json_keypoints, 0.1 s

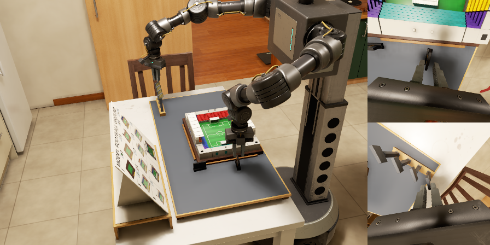R 677 -362 182, 0 0 -100, 71 -70 0, 12. L 418 276 102, 0 0 -100, -99 13 0, 22. Base. Camera 816 1438 1090, -12 -82 -56, -98 19 -6
{"right": {"points": [677.1, -361.4, 302.3, 665.8, -350.5, 182.2, 688.8, -373.2, 182.3]}, "left": {"points": [418.1, 275.7, 222.3, 396.9, 278.8, 102.4, 438.4, 273.3, 102.3]}, "base": [0.0, 0.0, 0.000]}

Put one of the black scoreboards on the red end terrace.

{"right": {"points": [677.2, -361.5, 301.5, 665.8, -350.5, 181.5, 688.8, -373.3, 181.5]}, "left": {"points": [419.9, 278.8, 218.3, 398.8, 281.8, 98.3, 440.2, 276.0, 98.2]}}
